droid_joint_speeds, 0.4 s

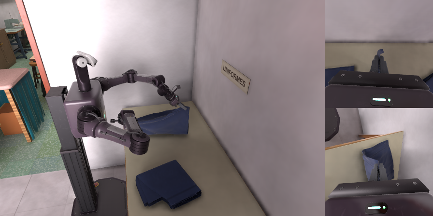R joints 80 35 -96 138 -41 -28 -1, 285 95 151, 15 69 -70, 1 71 70, 4. L joints 89 32 -80 88 -58 -31 -54, 691 63 254, 72 -19 -67, -17 -98 10, 4. Torso joints 711. Base. Camera 300 -1173 1033, 15 84 -52, 98 -19 -1

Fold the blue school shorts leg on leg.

[0.08, -0.45, 0.10, -0.22, -0.25, -0.02, 0.35, 0.95, -0.03, 0.46, 0.11, 0.15, 0.06, 0.27, -0.19, 0.95, 0.000, 0.000, 0.000, 0.000]
